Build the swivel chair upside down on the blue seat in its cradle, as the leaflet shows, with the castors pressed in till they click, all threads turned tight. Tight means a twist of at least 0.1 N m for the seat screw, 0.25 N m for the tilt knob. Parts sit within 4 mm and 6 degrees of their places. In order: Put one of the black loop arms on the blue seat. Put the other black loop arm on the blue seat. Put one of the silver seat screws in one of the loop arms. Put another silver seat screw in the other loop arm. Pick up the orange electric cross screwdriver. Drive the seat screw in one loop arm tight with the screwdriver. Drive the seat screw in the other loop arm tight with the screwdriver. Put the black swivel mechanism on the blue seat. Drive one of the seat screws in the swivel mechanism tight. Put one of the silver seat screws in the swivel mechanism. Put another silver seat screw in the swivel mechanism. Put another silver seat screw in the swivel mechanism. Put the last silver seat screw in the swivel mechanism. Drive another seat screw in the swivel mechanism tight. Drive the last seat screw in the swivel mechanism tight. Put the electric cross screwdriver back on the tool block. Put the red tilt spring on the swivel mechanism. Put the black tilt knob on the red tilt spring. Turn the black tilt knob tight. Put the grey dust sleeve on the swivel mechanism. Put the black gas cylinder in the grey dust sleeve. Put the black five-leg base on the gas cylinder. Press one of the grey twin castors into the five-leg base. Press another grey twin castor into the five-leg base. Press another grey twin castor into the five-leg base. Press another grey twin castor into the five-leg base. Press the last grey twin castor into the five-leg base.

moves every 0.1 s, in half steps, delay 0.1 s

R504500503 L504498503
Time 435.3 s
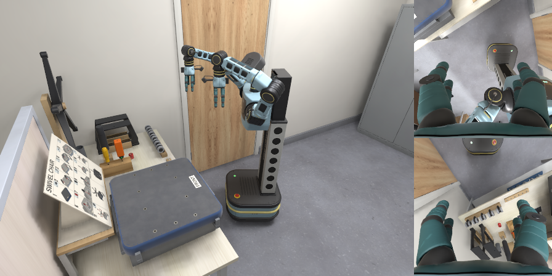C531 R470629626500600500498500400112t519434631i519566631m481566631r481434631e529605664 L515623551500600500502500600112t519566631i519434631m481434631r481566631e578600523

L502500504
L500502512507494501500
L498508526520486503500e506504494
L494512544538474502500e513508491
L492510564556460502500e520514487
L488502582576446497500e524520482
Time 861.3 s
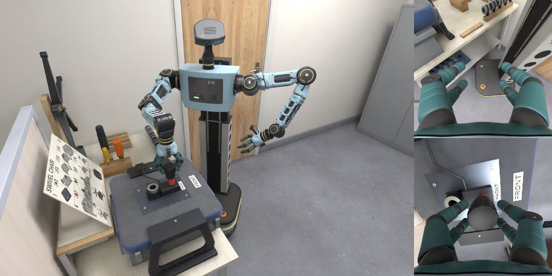C531 R457660454500600500588500547047t519468631i519532631m481532631r481468631e427619524 L549689539425560527534500594059t519538631i519463631m481463631r481537631e623591548

R498498501500360500500
R497498504498360501500
R497500504498358501500
R497498504498358501500
R499498503500358500500
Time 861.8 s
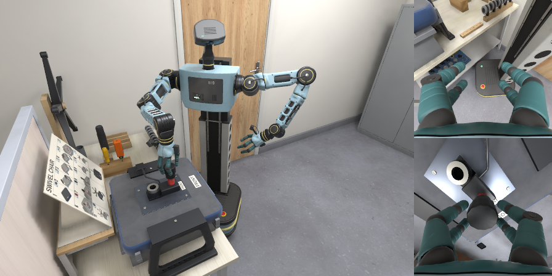C531 R457660454500600500507500600047t519468631i519532631m481532631r481468631e425617524 L549689538425560527534500594059t519538631i519463631m481463631r481537631e623591548

R499498503500358500500
R499498503500358500500
R499498503499360498500
R497500504499360498500
R497500504499360498500e501498497
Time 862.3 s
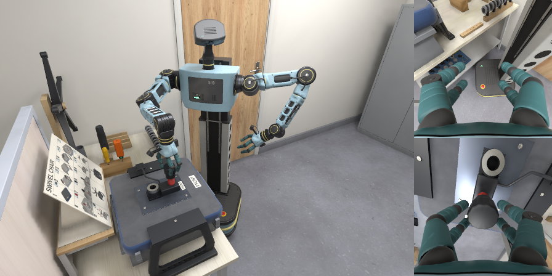C531 R457660454500600500414500551047t519468631i519532631m481532631r481468631e425614524 L549689538425560527534500594059t519538631i519463631m481463631r481537631e623591548

R496498502500358500500
R499498503500358500500
R499498503498358501500
R499498503497358499500
R497500504499358498500
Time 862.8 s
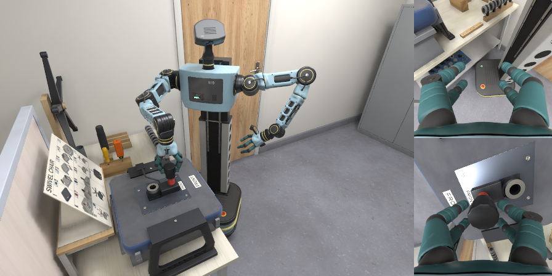C531 R457660454500600500411500454047t519468631i519532631m481532631r481468631e424613524 L549689538425560527534500594059t519538631i519463631m481463631r481537631e623591548

R499498503500358500500
R499498503500360500500
R499498503500360500500
R499498503500360500500
R497500504500382500500
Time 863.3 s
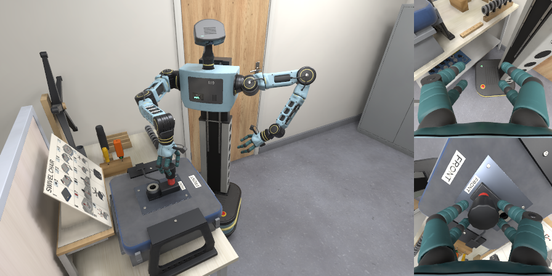C531 R457660454500600500481500402047t519468631i519532631m481532631r481468631e424611523 L549689538425560527534500594059t519538631i519463631m481463631r481537631e623591548

R497498504500424500500
hold
hold
R499500503
hold
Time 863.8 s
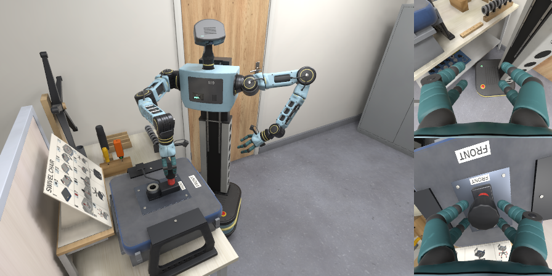C531 R457660454500600500524500403047t519468631i519532631m481532631r481468631e424611523 L549689538425560527534500594059t519538631i519463631m481463631r481537631e623591548

Rt500506500i500494500m500494500r500506500
Rt500503500i500496500m500496500r500504500
Rt500512497i500482496m500481496r500518496
Rt500505500i500496500m500495500r500504500
Rt500504501i500502501m500501501r500499501
Rt500509498i500486497m500485496r500514497
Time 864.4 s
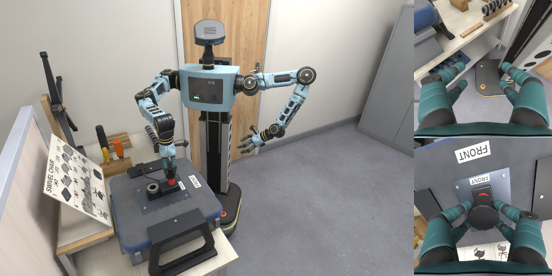C531 R457661454500600500524500403035t519475631i519526630m481527631r481474630e424611523 L549689538425560527534500594059t519538631i519463631m481463631r481537631e623591548

Rt500520492i500469487m500468487r500531487
Rt500521491i500465484m500464484r500533485
Rt500518493i500469487m500468487r500529488
Rt499520492i500466484m500465484r500533485
Rt499523490i500463481m500462480r500536481
Rt499522491i500464482m500463482r500535483
R499498503499504498500t499517494i500470488m500469487r500529488
R499498503499522498500i500470487
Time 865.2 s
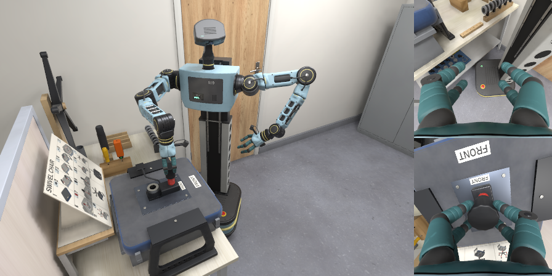C531 R457661454500600500524500403030t519478630i519524630m481525631r481476630e423611524 L549689538425560527534500594059t519538631i519463631m481463631r481537631e623591548

R499498503500546500500
R499498503500580500500e508510498
R499498503500608500500
R497498504499626498500t500520492i500467484m500466484r500533485
R497498504499634498500t500523490i500463481m500462480r500537481
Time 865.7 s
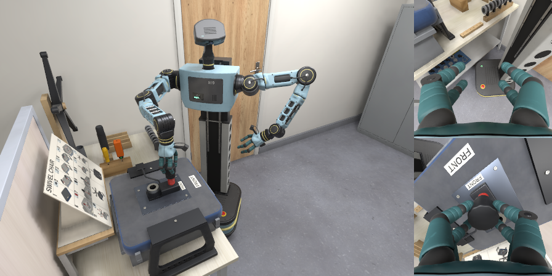C531 R457661454500600500468500405030t519477630i519524630m481525631r481476630e424612524 L549689538425560527534500594059t519538631i519463631m481463631r481537631e623591548

R497498504500636500500t499525488i500460477m500459477r500540478
R497498504500636500500
R497496504500636500500t499525489
R497496504499638498500i500460478
R498496505499638498500
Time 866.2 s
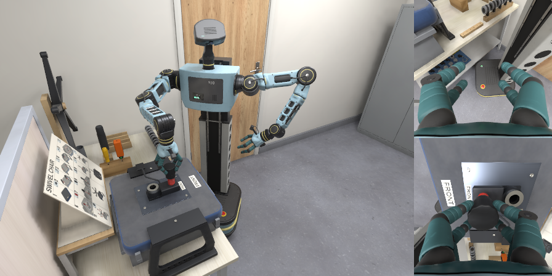C531 R457661454500600500404500472030t519478630i519524630m481524630r481477630e424613524 L549689538425560527534500594059t519538631i519463631m481463631r481537631e623591548

R498496505499638498500
R498496505500636500500
R498496505500628500500e509512500
R498496505500592500500
R498496505500552500500
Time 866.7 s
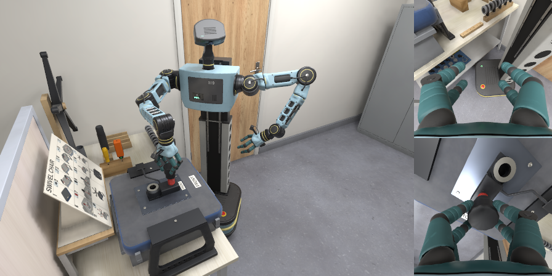C531 R457661454500600500419500559030t519478630i519524630m481524630r481476630e425615524 L549689538425560527534500594059t519538631i519463631m481463631r481537631e623591548

hold
hold
hold
hold
R498496505500514500500
R498496505500532500500
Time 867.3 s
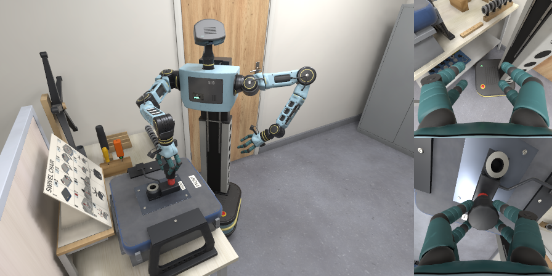C531 R457661454500600500425500566030t519478630i519524630m481524630r481476630e425615524 L549689538425560527534500594059t519538631i519463631m481463631r481537631e623591548

R498496505500558500500
R498496505498578501500
R500496504498590501500
R500496504500590500500
R500496504500566500500
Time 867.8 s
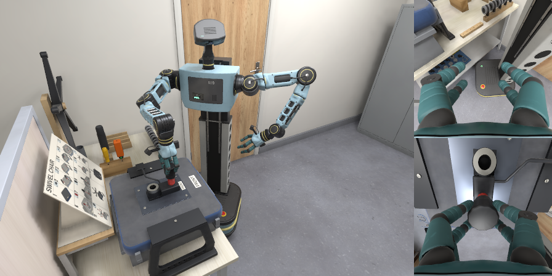C531 R457661454500600500469500595030t519478630i519524630m481524630r481476630e425616524 L549689538425560527534500594059t519538631i519463631m481463631r481537631e623591548

hold
hold
Rt499522491i501463481m501463481r501537481
Rt499524489i501460477m501459477r501540477
Ri501460477m501459477r501540477
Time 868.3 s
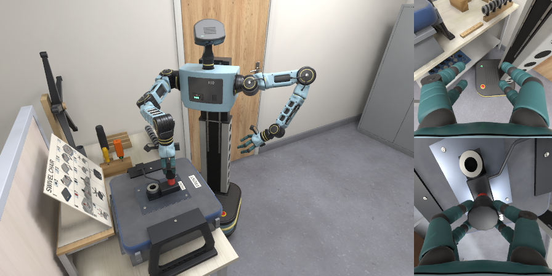C531 R457661454500600500485500599030t519478630i519524630m481524630r481476630e426616524 L549689538425560527534500594059t519538631i519463631m481463631r481537631e623591548

Ri501460477m501459477r501540477
Ri501460478m501459478r501540478
R500496504500508500500
R500496504500524500500
R500496504500546500500
R500496504500568500500
R500496504500584500500i501460477m501459477r501540477
R500496504500594500500
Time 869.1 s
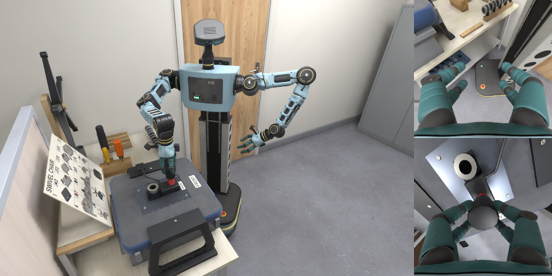C531 R457661454500600500512500599030t519478630i519524630m481524630r481476630e426617524 L549689538425560527534500594059t519538631i519463631m481463631r481537631e623591548

R500496504500580500500i501460477m501459477r501540477
R500496504500552500500t499524490i501460478m501459478r501540478
Ri501460478m501459478r501540478
Ri501460477m501459477r501540477
Ri501460477m501460477r501540477
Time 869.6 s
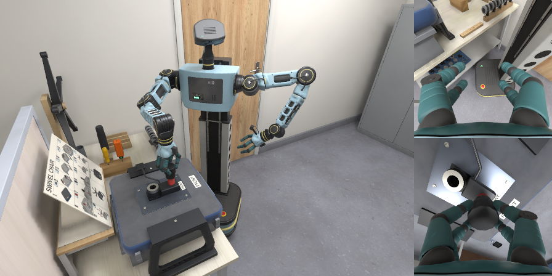C531 R457661454501600500552499586030t519477630i519523630m481524630r481476630e426618524 L549689538425560527534500594059t519538631i519463631m481463631r481537631e623591548

Ri501460477m501460477r501540477
Ri501460477m501460477r501540477
Ri501460477m501460477r501540477
R500496504500502500500i501460477m501460477r501540477
R500496504500516500500i501460477m501460477r501540477
R500496504500532500500i501460477m501460477r501540477
R500496504500556500500i501460477m501460477r501540477
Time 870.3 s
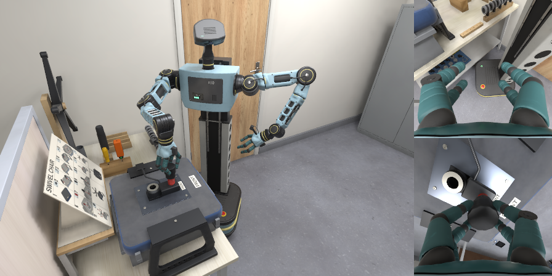C531 R457661454500600500558500581030t519477630i519523630m481524630r481476630e426618524 L549689538425560527534500594059t519538631i519463631m481463631r481537631e623591548

R500496504500576500500i502460477m502460477r502540477
R500496504500590500500i502460477m502460477r502540477e511510499
R500496504500592500500i502460477m502460477r502540477
R500496504500568500500i502460477m502460477r502540477
Ri502460477m502460477r502540477
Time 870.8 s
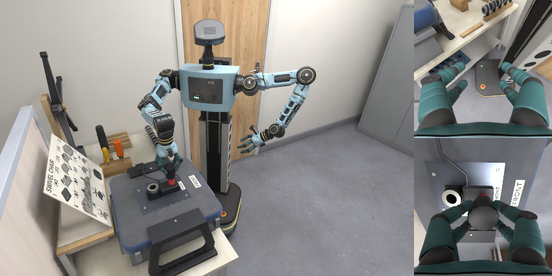C531 R457661454500600500593500538030t519477630i519523630m481524630r481476630e427620524 L549689538425560527534500594059t519538631i519463631m481463631r481537631e623591548

Ri502460477m502460477r502540477
Ri502460477m502460477r502540477
Ri502460477m502460477r502540477
Ri502460477m502460477r502540477
Ri502460477m502460477r502540477
Ri502460477m502460477r502540477
R499496503500508500500i502460477m502460477r502540477
R499496503500522500500i502460477m502460477r502540477
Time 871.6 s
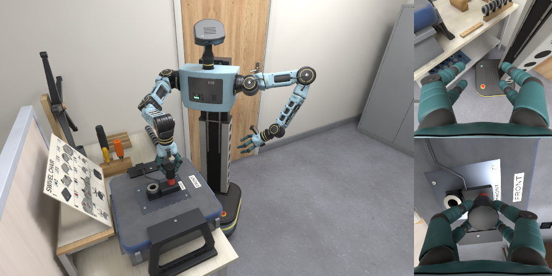C531 R457661454500600500595500531030t519477630i519523630m481524630r481476630e427620524 L549689538425560527534500594059t519538631i519463631m481463631r481537631e623591548

R499496503500544500500i502460477m502460477r502540477
R499496503500568500500t499519494i502467484m502466484r502534484
R499496503500584500500t499516495i502471487m502470487r502530487
R499496503500594500500t499519494i502467484m502466484r502534484
R499496503500580500500t499522492i502463481m502463481r502537480
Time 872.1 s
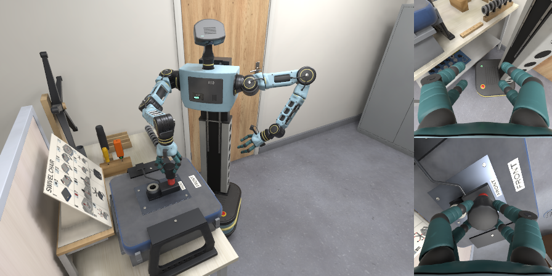C531 R457661454500600500599500486030t519477630i519524630m481524630r481476630e428621524 L549689538425560527534500594059t519538631i519463631m481463631r481537631e623591548

R499496503500552500500t499525489i502460477m502460477r502541476
Ri502460477m502460477r502541476
Rt499525490i502460478m502460478r502540477
Ri502460477m502460477r502540476
Rt499519493i502467484m502466484r502534483
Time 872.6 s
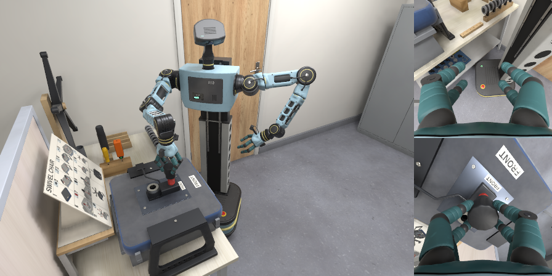C531 R457661454500600500593500464030t519477630i519523630m481524630r481476630e428621524 L549689538425560527534500594059t519538631i519463631m481463631r481537631e623591548

Ri502467484m502467484r502534483
Rt499518494i502468485m502468485r502532484
R499496503499504498500t499516495i503471487m503470487r503530486
R499496503499520498500i503471487m503470487r503530486
R499496503500542500500i503471487m503470487r503530486
R499496503500572500500i503471487m503470487r503530486
R499496503500590500500i503471487m503470487r503530486
R499496503499574498500t499518494i503469486m503468486r503532485
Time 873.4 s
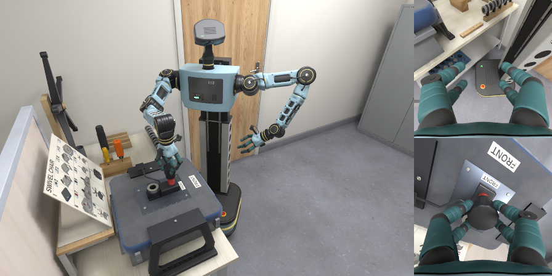C531 R457661454500600500572500430030t519477630i519523630m481524630r481476630e429622524 L549689538425560527534500594059t519538631i519463631m481463631r481537631e623591548

Rt499521492i503465482m503465482r502536481
Rt499524490i502462479m502461479r502539478
Rt499518494i503469486m503468486r503533485
Rt499516495i503471487m503470487r503530486
R499496503500500500500t499518494i503469485m503468486r503532485
Rt499519493i503467484m503466484r503534483
Ri503467484m503466484r503534483
Ri503467484m503467484r503534483
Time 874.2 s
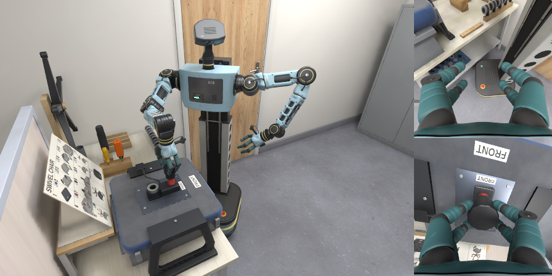C531 R457661454500600500563500422034t519475631i519525630m481526631r481474630e429622524 L549689538425560527534500594059t519538631i519463631m481463631r481537631e623591548

Rt499510497i502482494m502482494r502518494
Rt500500501i500501500m500500501r500499500
R497498504t500498500i500502500m500502500r500498500
Rt500496500i500504500m500504500r500496500
Rt500494499i500506500m500506499r500495500
Rt499493500i500507500m500506500r500494500
R499500503500490500500i500505500m500504500r500496500
R499500503500468500500t500498501
R499498503500438500500
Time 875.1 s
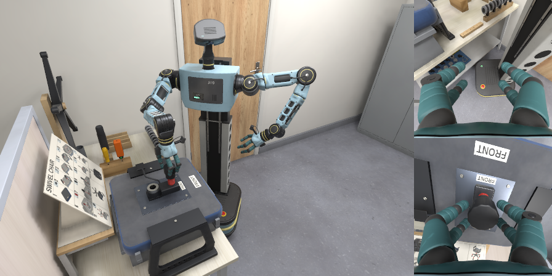C531 R457661454500600500567500426048t518467631i519532630m481532631r481468630e429622524 L549689538425560527534500594059t519538631i519463631m481463631r481537631e623591548

R497498504500406500500e499494498
R497498504500384500500i500500501r500500501
R499498503499372498500
R499498503499368498500
R499498503500366500500
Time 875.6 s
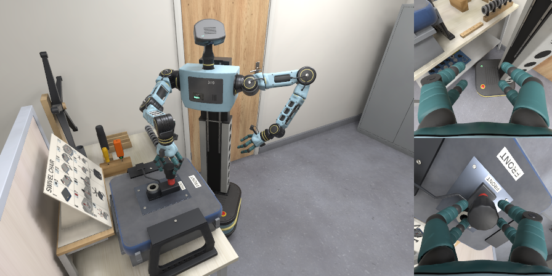C531 R457661454500600500599500485049t519468631i519533631m481532631r481468631e428620524 L549689538425560527534500594059t519538631i519463631m481463631r481537631e623591548

R497498504498366501500
R499500503498366501500
R499498503500366500500
R497498504500366500500
R497498504500368500500
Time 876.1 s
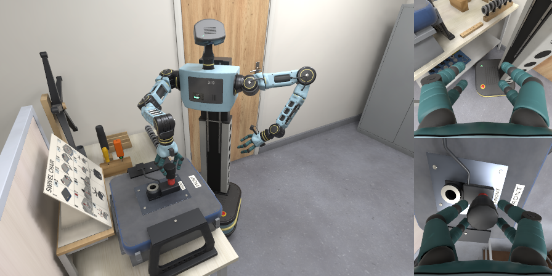C531 R457661454500600500562500578048t519468631i519532631m481532631r481468631e426618524 L549689538425560527534500594059t519538631i519463631m481463631r481537631e623591548

R497500504499368498500e497496499
R499498503499366498500
R499500503500366500500
R499498503498366501500
R499498503498366501500
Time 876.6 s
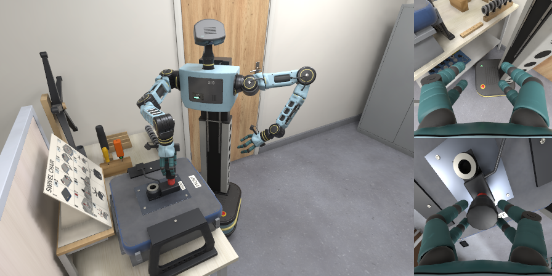C531 R457661454500600500472500596048t519468631i519532631m481532631r481468631e426616524 L549689538425560527534500594059t519538631i519463631m481463631r481537631e623591548

R499498503497366499500
R499498503499366498500
R497498504500366500500
R497498504500366500500
R496498502500388500500
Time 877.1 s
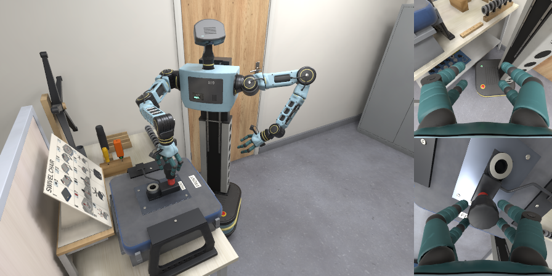C531 R457661454500600500406500533048t519468631i519532631m481532631r481468631e425614524 L549689538425560527534500594059t519538631i519463631m481463631r481537631e623591548

R499498503499430498500
hold
hold
R497500504500498500500
hold
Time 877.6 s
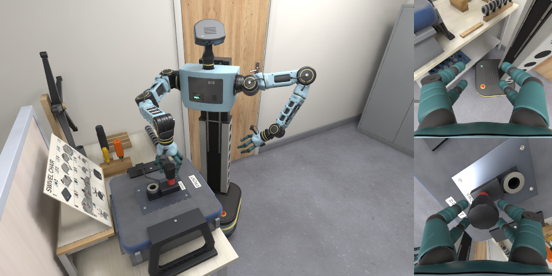C531 R457661454501600500400501502048t519468631i519532631m481532631r481468631e424613524 L549689538425560527534500594059t519538631i519463631m481463631r481537631e623591548

hold
R499498503
hold
Rt500511500i500489500m500489501r500511500
Rt500507499i500488498m500489499r500511498
Rt500504500i500496500m500497500r500504500
Rt500503499i500496499m500497499r500504499
Rt500515495i500479493m500479493r500521493
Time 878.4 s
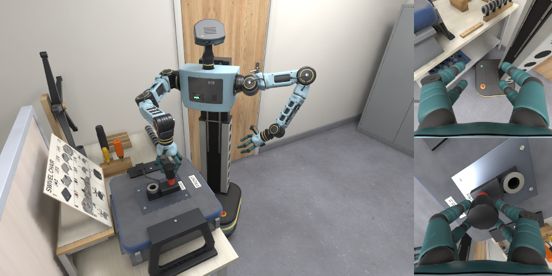C531 R457661454500600500400500503038t519473631i519527631m481527631r481474631e424613524 L549689538425560527534500594059t519538631i519463631m481463631r481537631e623591548

Rt500526490i500463483m500464483r500536483
Rt499530487i500456476m500458477r500542477
hold
Rt499528488r500540478
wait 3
R499498503500508500500
R499498503500522500500
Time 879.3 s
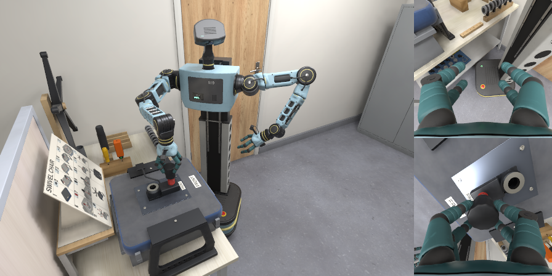C531 R457661454500600500400500505032t519477630i519525631m481524630r481478630e424613524 L549689538425560527534500594059t519538631i519463631m481463631r481537631e623591548

R499498503500544500500
R499498503500568500500e505508502
R499498503500586500500
R497498504500594500500
R497498504500580500500
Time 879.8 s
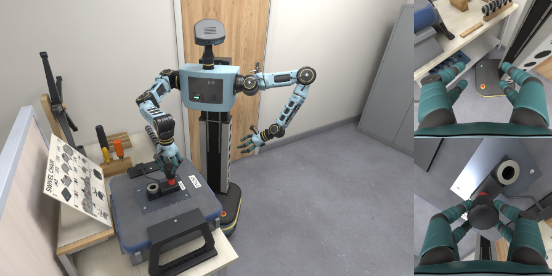C531 R457661454500600500412500548032t519477630i519525631m481524630r481478630e425615524 L549689538425560527534500594059t519538631i519463631m481463631r481537631e623591548

R497498504500552500500
hold
hold
hold
hold
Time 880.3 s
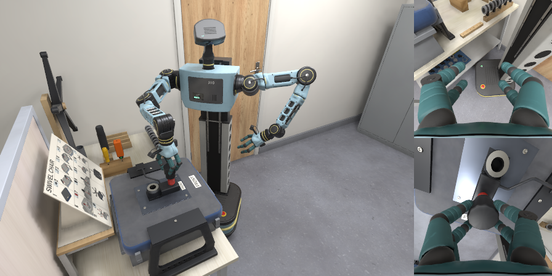C531 R457661454500600500425500566032t519477630i519525631m481524630r481477630e425615524 L549689538425560527534500594059t519538631i519463631m481463631r481537631e623591548

R497498504500514500500
R497498504500534500500
R497498504500558500500
R497498504500578500500
R497498504500590500500
R497498504500590500500
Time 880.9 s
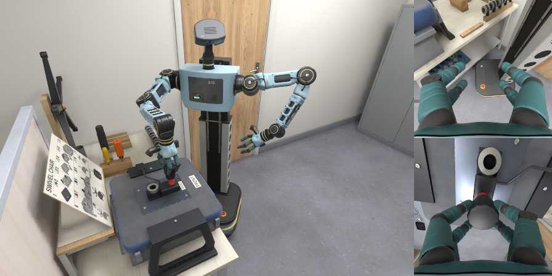C531 R457661454500600500457500590032t519477630i519525631m481524630r481477630e425615524 L549689538425560527534500594059t519538631i519463631m481463631r481537631e623591548

R497498504500566500500
R497496504500538500500
hold
hold
hold
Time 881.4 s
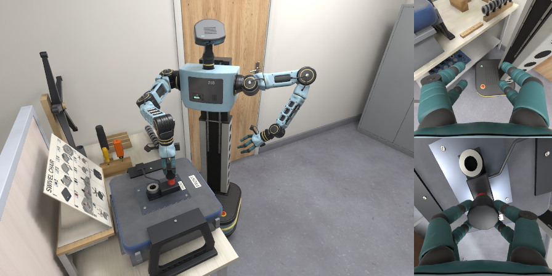C531 R457661454500600500485500599032t519477630i519525631m481524630r481477630e425616524 L549689538425560527534500594059t519538631i519463631m481463631r481537631e623591548

hold
R498496505500514500500
R498496505500532500500e505508502
R498496505500556500500
R498498505500576500500
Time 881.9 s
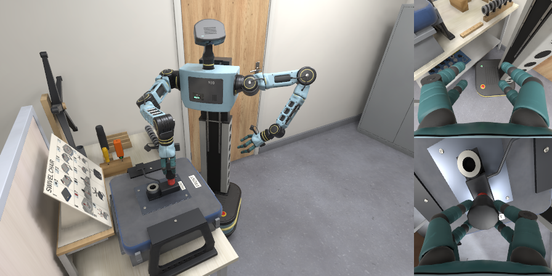C531 R457661454500600500501500600032t519477630i519525631m481523630r481477630e426617524 L549689538425560527534500594059t519538631i519463631m481463631r481537631e623591548

R498498505500590500500
R498496505500590500500
R498496505500566500500
R498496505500538500500
hold
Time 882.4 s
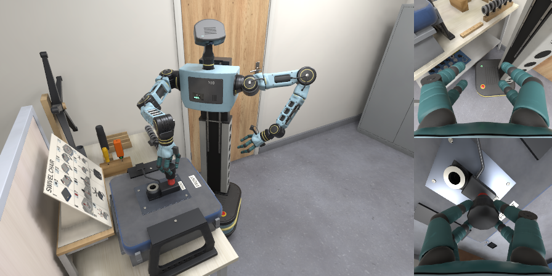C531 R457661454500600500550500586032t519477630i519525631m481524630r481477630e426618524 L549689538425560527534500594059t519538631i519463631m481463631r481537631e623591548

hold
hold
hold
R498496505500514500500
R498496505500532500500
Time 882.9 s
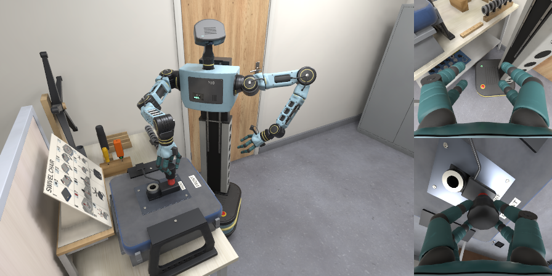C531 R457661454500600500556500583032t519477630i519525631m481524630r481477630e426618524 L549689538425560527534500594059t519538631i519463631m481463631r481537631e623591548

R498496505500558500500
R498496505500576500500
R498496505500590500500
R498496505500590500500
R498496505500568500500
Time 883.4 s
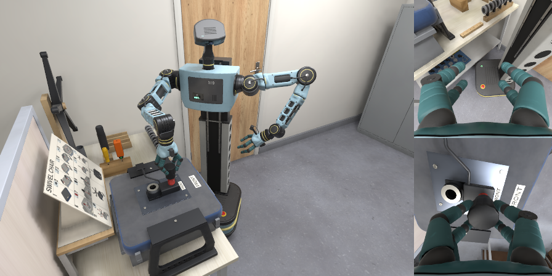C531 R457661454500600500588500547032t519477630i519525631m481524630r481478630e427619524 L549689538425560527534500594059t519538631i519463631m481463631r481537631e623591548

hold
hold
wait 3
Rt499515496i501476492m501477492r501522492
Rt500499500i500499500m500501500r500501500
Rt500498500i500502500m500502500r500498500
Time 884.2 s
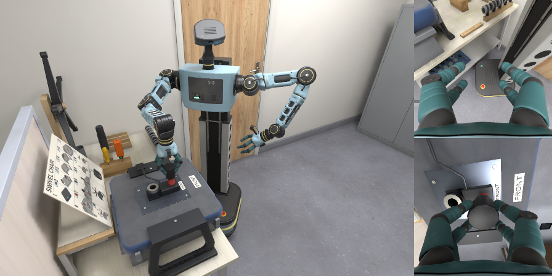C531 R457661454500600500595500533035t519475631i519526631m481525631r481476631e427619524 L549689538425560527534500594059t519538631i519463631m481463631r481537631e623591548

Rt500496500i500504500m500504500r500496500
Rt500490500i500510500m500510500r500489500
Rt500487500i500513500m500513500r500485500
Rt500491500i500510499m500510500r500486499
Ri500505500m500505500r500494500
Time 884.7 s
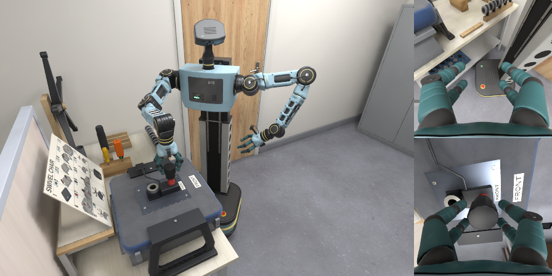C531 R457661454500600500595500532060t519462631i519538631m481538631r481461631e427619524 L549689539425560527534500594059t519538631i519463631m481463631r481537631e623591548

Ri500501500r500499500
hold
hold
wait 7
R499490503
R499472503
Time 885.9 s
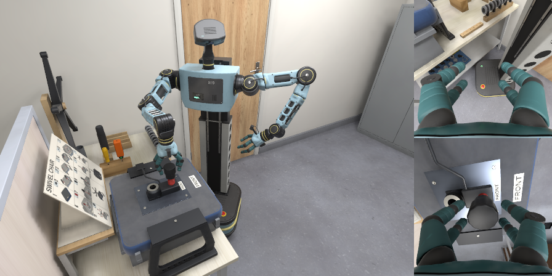C531 R457660454500600500595500532060t519462631i519538631m481538631r481461631e427619524 L549689538425560527534500594059t519538631i519463631m481463631r481537631e623591548

R499458503
R500456504
R500466504
hold
hold
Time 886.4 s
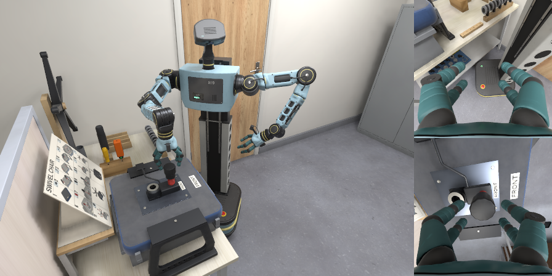C531 R457653454500600500595500532060t519462631i519538631m481538631r481461631e427615523 L549689539425560527534500594059t519538631i519463631m481463631r481537631e623591548

hold
R497498504
hold
R497496504
R497480504
R496460509497500499500
R488446525492500498500
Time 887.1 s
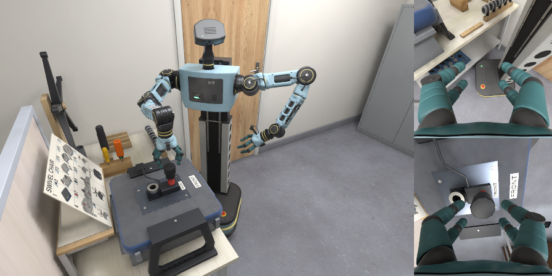C531 R457651455500600500595500532060t519462631i519538631m481538631r481461631e427614523 L549689538425560527534500594059t519538631i519463631m481463631r481537631e623591548

R477442545485500494500e422498524
R465444565480500493500e391498542
R457446580477500492500e376490557
R454448591476500490500e374480569
R454450596476500490500e379474580
